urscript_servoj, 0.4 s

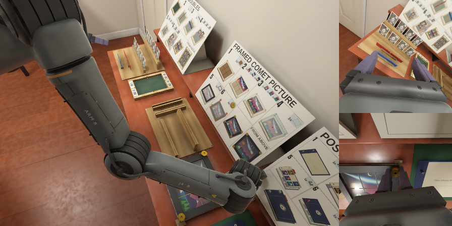R joints -4 26 53 63 -66 -69 -155, 249 -642 45, 0 0 -100, -25 -97 0, 23. L joints -38 32 7 115 -18 -12 -128, 394 327 172, 80 -26 -53, -8 -94 34, 94. Torso joints 608. Base. Camera -54 -654 807, 44 45 -78, 71 -70 -1
servoj([-0.0746, 0.4530, 0.9167, 1.0985, -1.1590, -1.2105, -2.7096]) # right
rq_move(194) # right
servoj([-0.6584, 0.5637, 0.1290, 2.0047, -0.3202, -0.2115, -2.2307]) # left
rq_move(0) # left
set_torso([0.608])
set_base([0.000, 0.000, 0.0000])

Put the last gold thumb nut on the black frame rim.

servoj([-0.0967, 0.4906, 0.8573, 1.0782, -1.1677, -1.1476, -2.6525]) # right
rq_move(210) # right
servoj([-0.6591, 0.5640, 0.1298, 2.0067, -0.3204, -0.2128, -2.2295]) # left
